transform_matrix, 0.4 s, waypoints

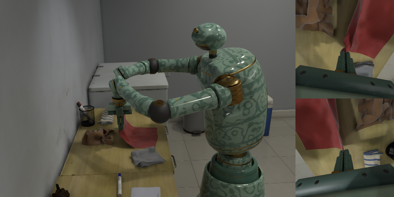R 586 -111 855, 0 -1 -100, 100 -1 0, 2. L 591 96 854, 0 -1 -100, -100 0 0, 2. Base. Camera 497 1508 1482, -3 -94 -33, -100 4 -3
right matrix: 0.007 1.000 0.000 0.586 1.000 -0.007 -0.006 -0.111 -0.006 0.000 -1.000 0.855; gripper: 0.002
left matrix: -0.003 -1.000 -0.002 0.591 -1.000 0.003 -0.007 0.096 0.007 0.002 -1.000 0.854; gripper: 0.002
base: 0.000 0.000 0.000

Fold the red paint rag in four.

right matrix: 0.035 0.998 0.061 0.555 0.999 -0.034 -0.012 -0.108 -0.009 0.062 -0.998 0.853
left matrix: -0.036 -0.998 0.051 0.564 -0.999 0.035 -0.012 0.100 0.010 -0.051 -0.999 0.852; gripper: 0.001
